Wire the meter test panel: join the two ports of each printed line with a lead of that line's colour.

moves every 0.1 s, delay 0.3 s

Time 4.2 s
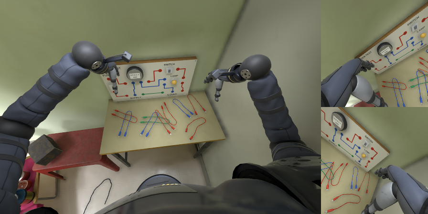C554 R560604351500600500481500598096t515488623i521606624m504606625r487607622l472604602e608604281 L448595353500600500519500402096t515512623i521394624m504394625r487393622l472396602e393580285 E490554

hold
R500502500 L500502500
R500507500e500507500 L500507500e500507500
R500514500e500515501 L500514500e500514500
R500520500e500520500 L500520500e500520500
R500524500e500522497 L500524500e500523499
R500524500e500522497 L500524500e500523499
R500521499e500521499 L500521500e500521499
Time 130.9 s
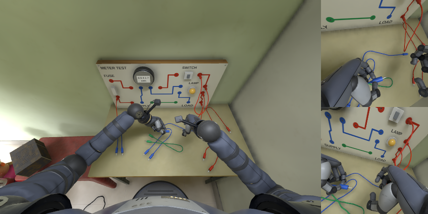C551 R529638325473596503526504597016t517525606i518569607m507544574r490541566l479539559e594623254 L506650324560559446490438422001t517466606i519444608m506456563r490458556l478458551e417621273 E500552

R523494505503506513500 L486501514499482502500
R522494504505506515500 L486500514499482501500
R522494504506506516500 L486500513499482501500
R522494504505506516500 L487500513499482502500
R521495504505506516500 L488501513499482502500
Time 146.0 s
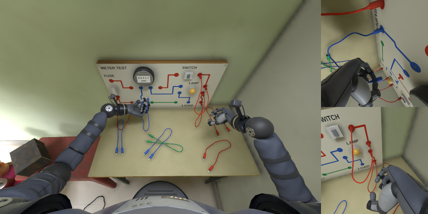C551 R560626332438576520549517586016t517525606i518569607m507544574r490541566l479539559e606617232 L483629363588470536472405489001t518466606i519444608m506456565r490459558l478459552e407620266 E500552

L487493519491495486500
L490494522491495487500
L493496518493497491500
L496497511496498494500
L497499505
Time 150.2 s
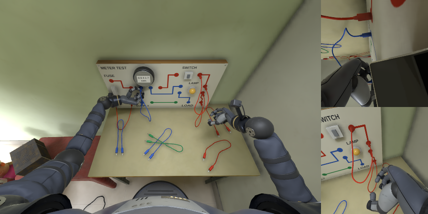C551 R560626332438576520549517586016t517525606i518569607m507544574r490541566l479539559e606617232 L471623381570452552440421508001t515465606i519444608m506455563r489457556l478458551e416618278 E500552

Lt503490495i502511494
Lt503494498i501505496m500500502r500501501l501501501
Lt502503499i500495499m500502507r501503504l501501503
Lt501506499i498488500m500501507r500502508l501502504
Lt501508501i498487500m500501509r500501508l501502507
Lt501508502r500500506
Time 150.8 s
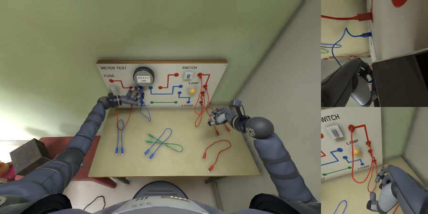C551 R560626332438576520549517586016t517525606i518569607m507544574r490541566l479539559e606617232 L471623381570452552440421508001t516466606i519444608m506455564r490458557l478459552e416618278 E500552

Lt501504501r500500504l500501504
Lt500502500i500499500r500500503
Li500501500
L499501499i500501500r500500502
L497502497r500500501
L494503495
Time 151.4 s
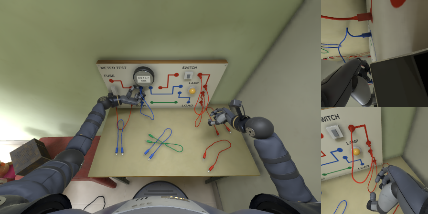C551 R560626332438576520549517586016t517525606i518569607m507544574r490541566l479539559e606617232 L471623381570452552440421508017t517475607i517430608m506457574r490460567l479461560e416618278 E500552

L492505493r500500499
L488506489r500500498
L484507485
L480506482e484501483
L479505481
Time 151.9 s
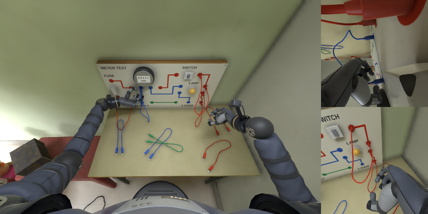C551 R560626332438576520549517586016t517525606i518569607m507544574r490541566l479539559e606617232 L469624379570452552440421508017t517476607i517431608m506457574r490460568l479461560e414618276 E500552

L483504485
L490502491
L496501496
hold
hold
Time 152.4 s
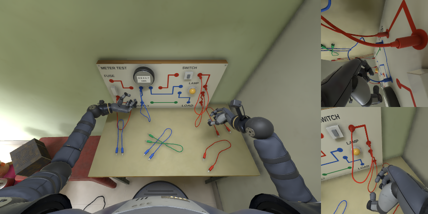C551 R560626332438576520549517586016t517525606i518569607m507544574r490541566l479539559e606617232 L459628370570452552440421508017t517476607i517431608m506457574r490460566l479461560e408619267 E500552

hold
R495505496500499499500 L500500496
R489511491499498498500 L500500492
R481519483499496496500 L500499486502501502500
R473525477498495495500 L499498482504501503500
R464524476498494494500 L499499482508502506500
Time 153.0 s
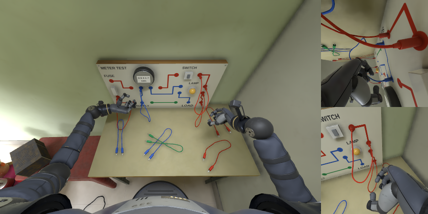C551 R559627332438576520548517586016t517525606i518569607m507544574r490541566l479539559e606617231 L458628369570452552440421508017t517476607i517431608m506457574r490460566l479461560e406620265 E500552

R458520478497494493500 L499499483511503509500
R453516482497494493500 L498498485513504511500
R450512485497494493500 L498498486514504511500
R448510490498494493500 L499497485514504511500
R448511495499494493500 L499497485514503512500
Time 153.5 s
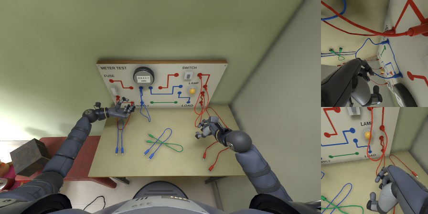C551 R543639320444582511542516589016t517525606i518569607m507544574r490541566l479539559e598622226 L458627360576453545447415501017t517476607i517431608m506457574r490460566l479461560e403620258 E500552

R448512502501493493500 L499497485514503512500
R448513509502493492500e464511527 L498497485514504512500
R448514512502493492500e471507535 L499497485514504511500
R449516512503493492500e482501543 L499497486514504511500
R455522508503493492500e487498538 L500496485514504512500
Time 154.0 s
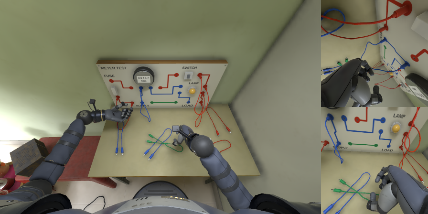C551 R518645315454589504534514593016t517525606i518569607m507544574r490541566l479539559e578631234 L458626352587461530465408482017t517476607i517431608m506457574r490460566l479461560e397618252 E500552

R463527504503493493500e483499522 L499495485515504512500
R472531500502494494500e484501508 L498496485514504511500
R481531499502496495500e489501502 L497496485514503511500
R489525499502497497500 L496496486514503511500
R495516499501498499500 L495497487514504512500
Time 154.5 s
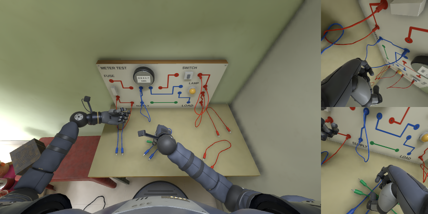C551 R490657320469595504522503598016t517525606i518569607m507544574r490541566l479539559e566632252 L458625342597478513485411457017t517476607i517431608m506457574r490460566l479461560e392616245 E500552

R498508500 L495497488514504512500
R500502500500500500500 L494497489514504511500
R500500500 L494497494514504511500
L496498498514504511500
L497499502514503512500
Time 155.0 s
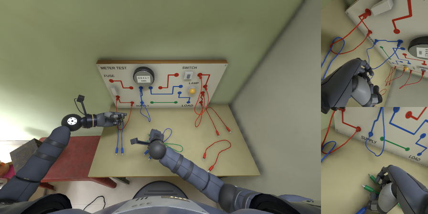C551 R485668320474597505517500599016t517525606i518569607m507544574r490541566l479539559e562633252 L456624335600496504499422438017t517476607i517431608m506457574r490460566l479461560e387612239 E500552

L496500504514503512500
L497500503514504511500
L497500503514504511500
L497500503514503512500
L497499503514503512500
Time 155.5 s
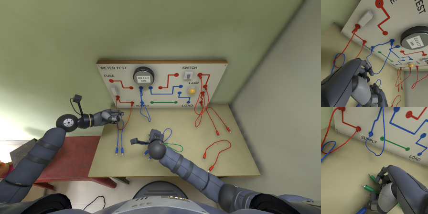C551 R485668320474597505517500599016t517525606i518569607m507544574r490541566l479539559e562633252 L453624334598520498510444418017t517476607i517431608m506457574r490460566l479461560e384609237 E500552

L497499501514504511500
L498500499514504511500
L498500497514503512500
L499500496514503512500
L499500496514503511500
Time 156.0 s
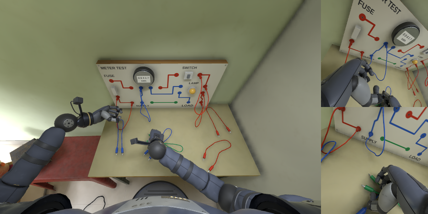C551 R484668320474597505517500599016t517525606i518569607m507544574r490541566l479539559e562633252 L451625335591541500513471405017t517476607i517431608m506457574r490460566l479461560e383607236 E500552

L499500496514504511500
L499500495514504512500
L499501495514503511500
L499500496514503511500
L499500496512503510500
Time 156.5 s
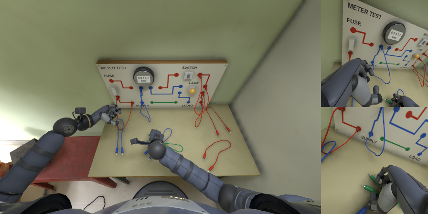C551 R485668320474597505517500599016t517525606i518569607m507544574r490541566l479539559e562633252 L450625334580560508510500400017t517476607i517431608m506457574r490460566l479461560e381606232 E500552

L500500497509503507500
L500501498506502505500
hold
hold
hold
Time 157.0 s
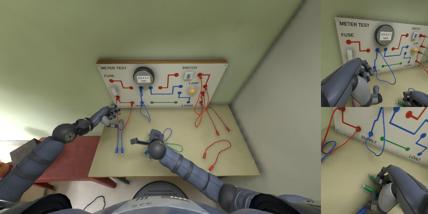C551 R485668320474597505517500599016t517525606i518569607m507544574r490541566l479539559e562633252 L449626332568571518502524403017t517476607i517431608m506457574r490460566l479461560e380604228 E500552

R500503500t500505500i500495500
R500508500
R500513500i500495500
R501515500i500495500
R500513500500501500500i500495500
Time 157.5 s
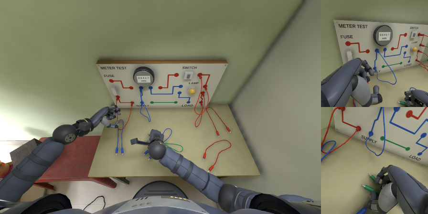C551 R485669320474597505517500599015t517526606i517568607m507544574r490541566l479539559e562633252 L449626332567572520501526403017t517476607i517431608m506457574r490460566l479461560e380604227 E500552

R501510500t500501500i500496500
R501510499t500503500i500497501
Rt500504500i500497501
Rt500504500i500497502
Rt500504500i500498502
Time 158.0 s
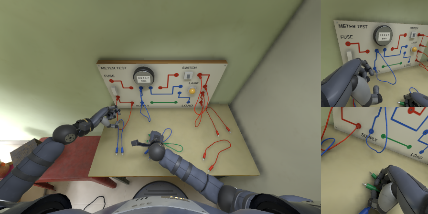C551 R484673321474596507518498598006t517531606i518559606m507544574r490541566l479539559e562633252 L449626332567572520501526403017t517476607i517431608m506457574r490460566l479461560e380604228 E500552

Rt501502498i500501501r500500499
Rt501504497i499500500m500500498r500500497l500500498
Ri500501500m500500497
Ri500500501m500500497r500500497l500500497
Rt500502498
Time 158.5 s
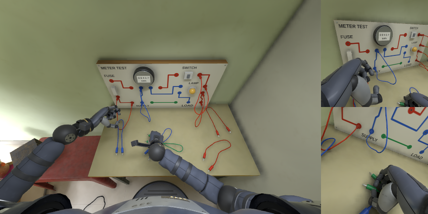C551 R484673321474596507518498598001t517533607i519555606m507544574r490541566l479539559e562633252 L449626332567572520501526403017t517476607i517431608m506457574r490460566l479461560e380604228 E500552

R502506500t500501499i500500501l500500499
R501503500499500500500t500499500i499500500m500500501r500500501l500500501
R500500500500503501500t500498500i500502500
R500497500501507503500t500496501i499504500
R500496499502511505500t500495501i499505501m500500501
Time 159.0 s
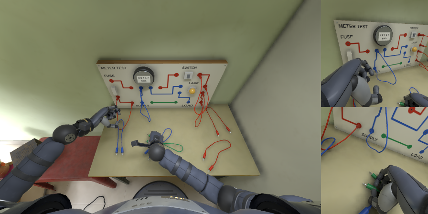C551 R484674321474596506518498598001t518533607i519555605m507544571r490540562l479539556e562633252 L449626332567572520501526403017t517476607i517431608m506457574r490460566l479461560e380604228 E500552

R499497499503514507500t500496500i499506502m500500501r500500501l500500501e491502488
R499499498503516507500i499506502m500500502r500500502
R499500499503517507500t499500499l500500502
R499501499503517507500i499503501
R499501498503517507500r500500501l501500501
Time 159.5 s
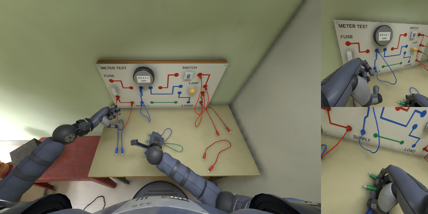C551 R484672321468594515535497594009t518528607i518561606m507544572r490540564l478539558e559634247 L449626332567572520501526403017t517476607i517431608m506457574r490460566l479461560e380604227 E500552

R499501498503515507500
R499503498502513506500m499500501e493499497
R499505499501509504500e499499505
R500506500e503500508
R500505500e503500506
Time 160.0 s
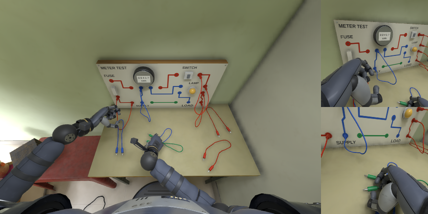C551 R483672320463588530562499579011t517528606i517565607m507544574r490540566l479539560e551634239 L449626332567572520501526403017t517476607i517431608m506457574r490460566l479461560e380604227 E500552

R500502500500500500500
hold
hold
hold
Ri500500501
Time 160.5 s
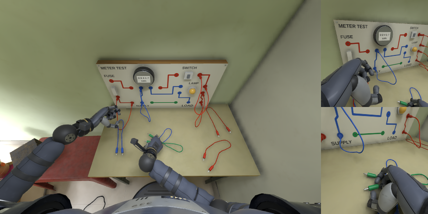C551 R482674320463587533566500575011t517528606i517565607m506544574r490540566l479539560e551634241 L449626332567572520501526403017t517476607i517431608m506457574r490460566l479461560e380604227 E500552

hold
hold
hold
R499503499t500505500i500495500
R498504498
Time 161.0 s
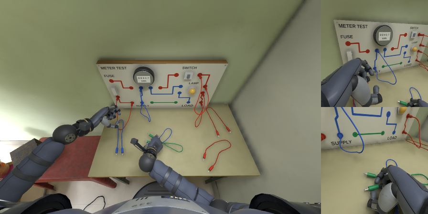C551 R483674320463587533566500575011t517528606i518566608m506544574r490540566l479539560e551634241 L449626332567572520501526403017t517476607i517431608m506457574r490460566l479461560e380604227 E500552

R498504498i501494500
R499503498t501500500i500499499
Rt501500499i501496498m500500499r500500499
Rt501504497i501493496m500500497r500500497l500500497
Rt501507497i502491496
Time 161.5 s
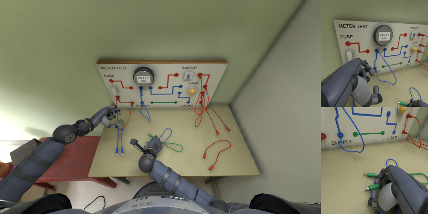C551 R482675320463587533566500575006t517532607i518562609m506543574r490540566l479539560e551634241 L449626332567572520501526403017t517476607i517431608m506457574r490460566l479461560e380604227 E500552

Ri501492496m500500497r500500497
Rt500506498i501493497m500500497r500500497l501501498
Rt500506498i501493497m500500497l501501498
Rm500500497r500500497l501501498
Rt500506497i501493497m500500497l500500498
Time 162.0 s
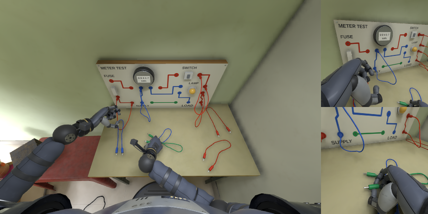C551 R482675320463587533566500575003t518533605i519559607m506543571r490541564l479539557e551634241 L449626332567572520501526403017t517476607i517431608m506457574r490460566l479461560e380604227 E500552

Rm501500497r500500497l500500498
hold
Rt500507497i501493497m500501497r500501497l500501498
hold
R499501499
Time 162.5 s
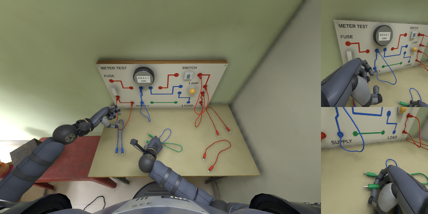C551 R482675320463587533566500575001t518534605i519558607m506543566r490541560l479540554e551634241 L449626332567572520501526403017t517476607i517431608m506457574r490460566l479461560e380604227 E500552

R499499499i501493497m500501499r500501498l500501498
R500495500500501500500
R501488501500503501500t500506498r500501498
R504481504500505502500t500504499i501496499
R508475508500508503500t500503499m500500501l500499501e500500510
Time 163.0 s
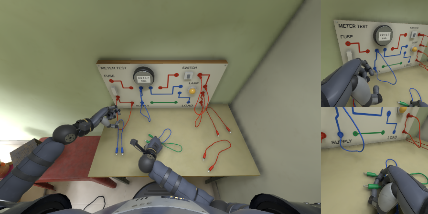C551 R482675320463587533566500575002t518534606i518557607m506545563r490542557l478542551e551634240 L449626332567572520501526403017t517476607i517431608m506457574r490460566l479461560e380604227 E500552

R513475514500510503500r500500501e504500518
R522480523499512503500t500504498m500499502e503499517
R529485529499514504500l501500501e500498513
R531486532500516505500r500500501e498498513
R531489532499517505500e501498519
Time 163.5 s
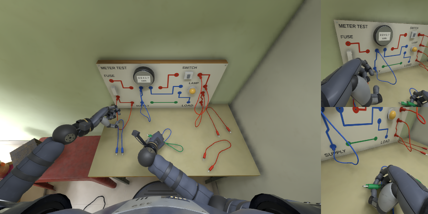C551 R486665323464585537574503567002t518534606i519558608m506545563r490543556l478541551e551634244 L449626332567572520501526403017t517476607i517431608m506457574r490460566l479461560e380604227 E500552

R531491532499517505500e504496525
R531494532499518505500e502495523
R531499531499518505500e498495519
R531503531499518505500e503494524
R531505532500517505500e506493526
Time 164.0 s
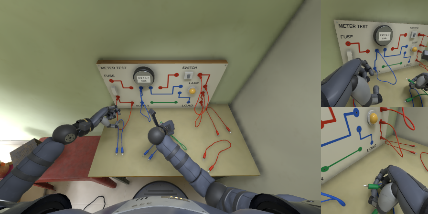C551 R504657342469583547591512539002t518534606i519558608m506544565r490543558l479541552e552633253 L449626332567572520501526403017t517476607i517431608m506457574r490460566l479461560e380604227 E500552

R530505534500515504500e501492524
R525505534499513504500e497491524
R518503533499511504500i500495497e501487530
R512501531500509503500t500505498i500494497m500500499r500500499e501486530
R507500526500507502500t500506498i501493497m500501499l500500499e497487524
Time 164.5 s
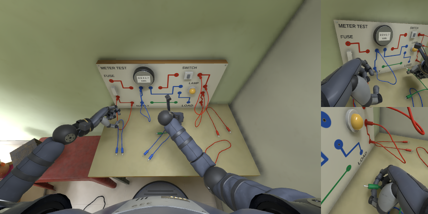C551 R520659361477581554597521509002t518534606i519558608m506544565r490543558l479541552e552629266 L449626332567572520501526403017t517476607i517431608m506457574r490460566l479461560e380604227 E500552

R503501517500504501500t500503499i501496499e497490517
R502500510500502500500e500494511
Rt500504498m500500501l500500501
Rr500500501
Rm500499501 L500499500
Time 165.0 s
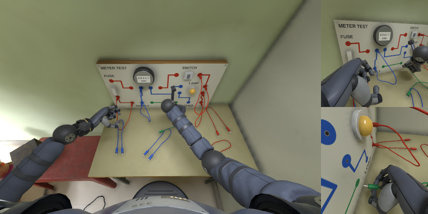C551 R525660374481580556597525496002t518534606i519557608m506545564r490543557l478541551e551623280 L449626331567572520501526403017t517476607i517431608m506457574r490460566l479461560e380604227 E500552

hold
hold
hold
hold
hold
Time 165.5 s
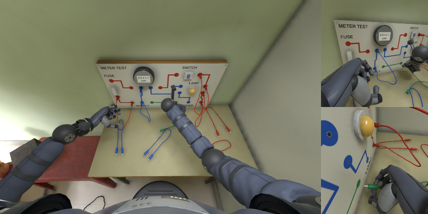C551 R525660375481581556597525496002t518534606i519557608m506544565r490543558l478541552e551622281 L449626332567572520501526403017t517476607i517431608m506457574r490460566l479461560e380604227 E500552

R500502502499504500500
R500504504498507500500e494492511
R499504507498508500500e495489515
R500504509499507500500e495489515
R500502509e497491512
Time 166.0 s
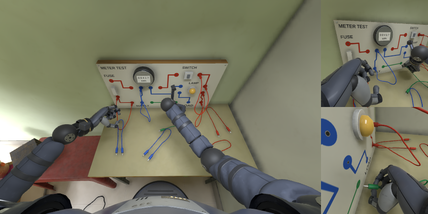C551 R525660375483581556597525493002t518534606i519557608m506544565r490543558l478541552e550621282 L449626332567572520501526403017t517476607i517431608m506457574r490460566l479461560e380604227 E500552

R501500507e500493509
R500498506e502493508
R499498505e502494508
R499497504e503495507
R500498503e503496506
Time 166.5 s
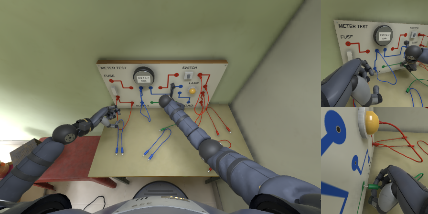C551 R526662380488582556595525484002t518534606i519557608m506544565r490543558l478541552e548617288 L449626332567572520501526403017t517476607i517431608m506457574r490460566l479461560e380604227 E500552

R500498502i501495497
hold
Ri500496498
hold
hold
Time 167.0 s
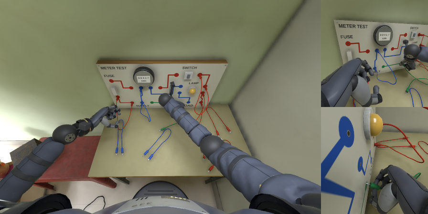C551 R525661381488582556595525484001t517535605i519557608m506544565r490543558l478541552e550614291 L449626332567572520501526403017t517476607i517431608m506457574r490460566l479461560e380604227 E500552

hold
R500500498
R500500495
R500500492
R500500490
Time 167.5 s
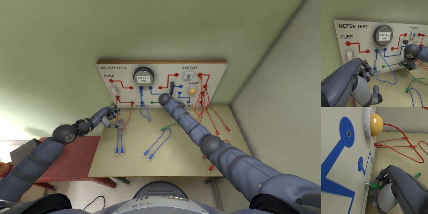C551 R525661381488582556595525484001t517535606i518557608m506544565r490543558l478541552e550614291 L449626332567572520501526403017t517476607i517431608m506457574r490460566l479461560e380604227 E500552

R500500491
R501500493
hold
hold
hold
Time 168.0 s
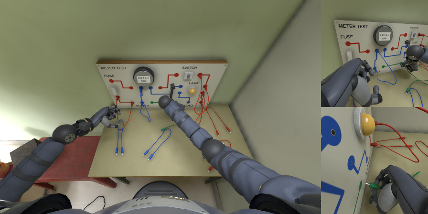C551 R525661377488582556595525484001t517535606i518557608m506544565r490543558l478541552e551617288 L449626332567572520501526403017t517476607i517431608m506457574r490460566l479461560e380604227 E500552

R499500500
R499501500
R499504501
R498507503499499500500
R498508506
